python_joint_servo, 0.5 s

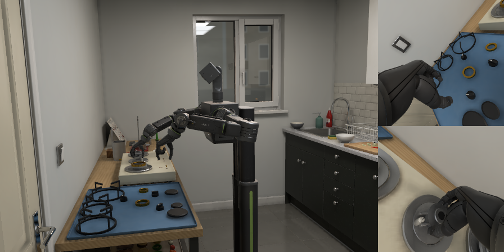R joints 73 67 -90 106 47 -53 61, 544 -312 115, 1 2 -100, 99 -10 0, 53, tips 12 5 105, 18 69 106, 3 72 105, -11 67 102, -23 67 92. L joints 121 100 -111 121 85 -64 9, 421 400 260, -1 0 -100, -97 25 1, 26, tips 13 -13 104, 12 -66 105, 5 -37 63, -8 -34 56, -18 -33 50. Torso joints 827. Base. Camera 542 1877 609, -16 -98 -14, -99 17 -3
right.servo_j([1.270, 1.169, -1.569, 1.856, 0.815, -0.925, 1.068])
right.gripper.move(0.053)
right.move_thumb(0.012, 0.005, 0.105)
right.move_index(0.018, 0.069, 0.106)
right.move_middle(0.003, 0.072, 0.105)
right.move_ring(-0.011, 0.067, 0.102)
right.move_little(-0.023, 0.067, 0.092)
left.servo_j([2.112, 1.746, -1.943, 2.117, 1.487, -1.120, 0.149])
left.gripper.move(0.026)
left.move_thumb(0.013, -0.013, 0.104)
left.move_index(0.012, -0.066, 0.105)
left.move_middle(0.005, -0.037, 0.063)
left.move_ring(-0.008, -0.034, 0.056)
left.move_little(-0.018, -0.033, 0.050)
torso.move(0.827)
base.move(0.000, 0.000, 0.000)

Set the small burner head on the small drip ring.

right.servo_j([1.243, 1.158, -1.575, 1.837, 0.787, -0.901, 1.084])
right.gripper.move(0.038)
right.move_thumb(0.012, 0.027, 0.102)
right.move_index(0.017, 0.057, 0.104)
right.move_middle(0.004, 0.066, 0.104)
right.move_ring(-0.010, 0.064, 0.102)
left.move_index(0.013, -0.065, 0.105)
left.move_ring(-0.008, -0.034, 0.055)
left.move_little(-0.017, -0.033, 0.050)
